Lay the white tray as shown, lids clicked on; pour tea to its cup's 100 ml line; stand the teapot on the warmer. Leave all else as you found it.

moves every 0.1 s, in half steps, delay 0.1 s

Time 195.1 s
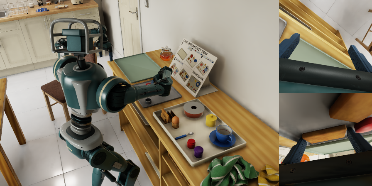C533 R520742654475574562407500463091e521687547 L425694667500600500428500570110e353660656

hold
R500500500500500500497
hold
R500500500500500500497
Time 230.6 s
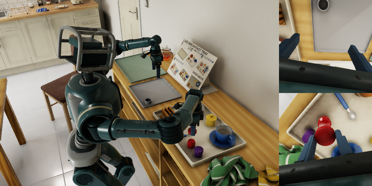C533 R553720485500600499513501599043e519653420 L514694601500600500482500598110e449659634

R500564498
R500546500
R500530502e503510505
R502520500e500500502
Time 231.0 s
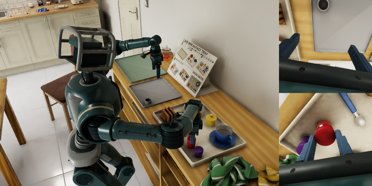C533 R553732485500600499513501599043e520660420 L514694601500600500482500598110e449659634

hold
R500502500
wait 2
R500512500
R500522500
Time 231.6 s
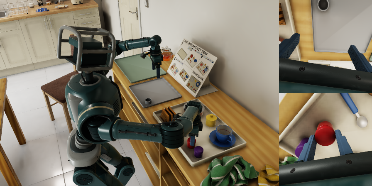C533 R554734485500600500513500599043e520660421 L514694601500600500482500598110e449659634

R500530500500502500500
R500536500
R500538498
R500538498500500502500
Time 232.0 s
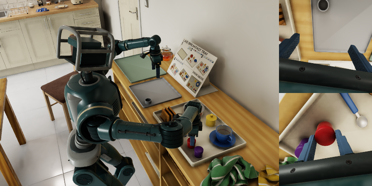C533 R554734485501600500514500599043e520660421 L513694601500600500482500598110e449659634

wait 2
R500524498
R500512498
R500500498
R500490498
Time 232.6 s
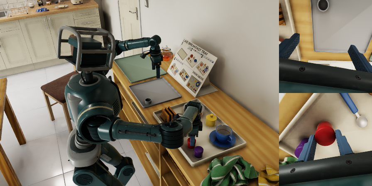C533 R554734485501600500514500599043e520660421 L513694601500600500482500598110e449660634

R500488500
hold
hold
hold
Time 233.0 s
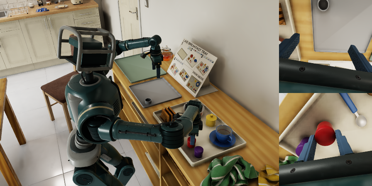C533 R554733485500600500514500599043e520660421 L514694601500600500482500598110e449659634

R500506500
R498510500500500500515
R500508500
R500504500
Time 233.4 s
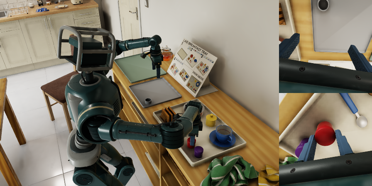C533 R553734485500600500514500599043e520660421 L514694601500600500482500598110e449659634

hold
hold
hold
hold
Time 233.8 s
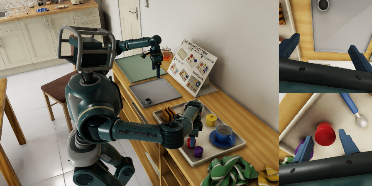C533 R553734485500600500514500599058e520660421 L514694601500600500482500598110e449659634

hold
R500482500 L495500528500510498480
R499460494 L491502560497520495500
R492438467500504500500 L484506593496530491500
R483426434500510500500 L481512612495536489500
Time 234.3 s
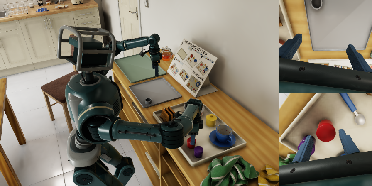C533 R553729484500600500514500599058e520659420 L512694609503600498492502600096e445661635

R482420412500512500500 L481518618497536488500
R478420406500512500500 L481522618499536488500
R478424405500512500500e439474423 L481530618499536488500
R477428401498512500500 L481536618499536488500
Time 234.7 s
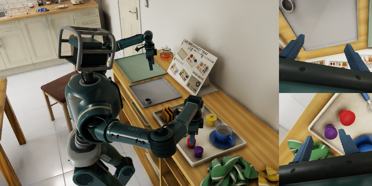C533 R549712465501600501523499597058e511653404 L508698634510599494519504598090e431664637

R476434399498512500500 L482540614501536487500
R479442400499512502500 L484542607501536489500
R482456414500510502500 L487538586502530491500
R486470436500508500500 L491530562502520491500
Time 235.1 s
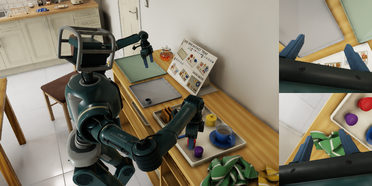C533 R544698445500600501531499595058e497651390 L504707658516598490543502590090e426666637

R491486465498506500500 L496518532503510495500
L499506511
R502500500
L502500500500500500500
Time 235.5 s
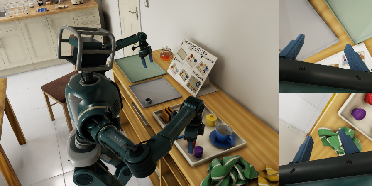C533 R543696438500600500534500594058e491652385 L503710664518598490549500587090e426667637

hold
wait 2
B499501500
B499503499
B498505497
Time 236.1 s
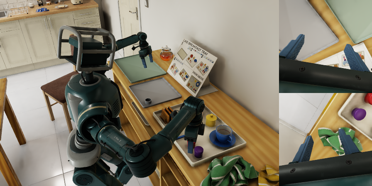C533 R543696438500600500534500594058e492652385 L503710664518598490550500587090e426667637

B496507496
B495510495
B494512494
B493513493
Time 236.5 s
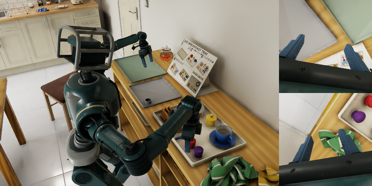C533 R540696440500600500535500594058e488652387 L503710666518598490550500586090e425667640

B492515492
B491517491
B491520490
B490521489
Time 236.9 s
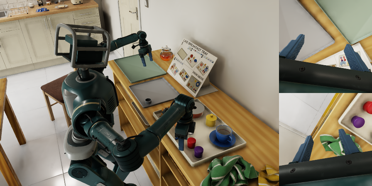C533 R533696443500600500538500593058e481652391 L502710670518598489553500585090e424667646

B489523488
B487525488
B486526487
B486528486
